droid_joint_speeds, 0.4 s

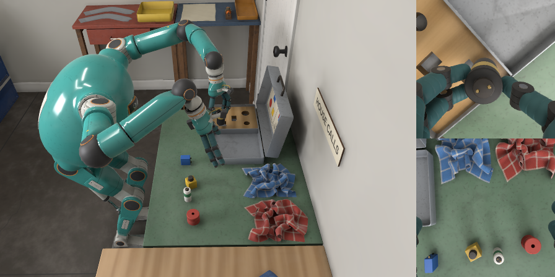R joints 112 108 -56 106 -80 89 -59, 507 -421 245, 40 -1 -91, -4 -100 -1, 126, tips 0 -75 146, 12 74 147, -12 74 147. L joints 132 38 -84 84 -78 79 -63, 540 -56 110, 11 -13 -99, -73 -68 1, 28, tips 0 22 145, 12 -23 147, -12 -22 146. Torso joints 354. Base. Camera 461 -1264 1014, 1 75 -66, 100 -4 -2

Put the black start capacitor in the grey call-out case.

[0.00, 0.00, 0.00, 0.00, 0.00, 0.01, 0.00, 0.00, 0.000, 0.000, 0.000, 0.000, 0.000, 0.000, 0.000, 0.000, 0.000, -0.10, 0.17, -0.04, -0.48, 0.06, 0.05, -0.67, 0.90, 0.000, 0.000, 0.000, 0.000, 0.000, 0.000, 0.000, 0.000, 0.000, -0.002, 0.000, 0.000, 0.000]
